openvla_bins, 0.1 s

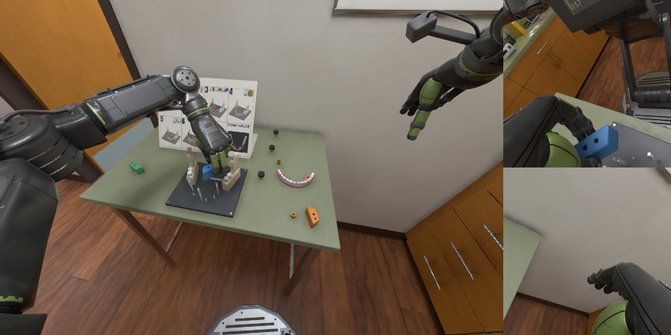R 353 -104 390, 1 71 70, 46 -63 63, 96, tips 15 -12 123, 21 106 124, 4 106 125, -13 107 122, -28 104 102. L -107 -1 500, 0 73 69, -67 -51 54, 18, tips 14 -29 124, 23 -62 124, 6 -63 126, -10 -43 56, -22 -42 51. Base. Head -3 44. Camera 1354, 0 -72 -70

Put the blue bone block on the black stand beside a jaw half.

128 128 128 128 128 128 255 128 128 128 128 128 128 128 128 128 128 128 128 128 128 128 127 132 133 128 128 128 9 128 128 128 128 128 128 128 128 128 128 128 128 128 128 128 128 128 128 128 128
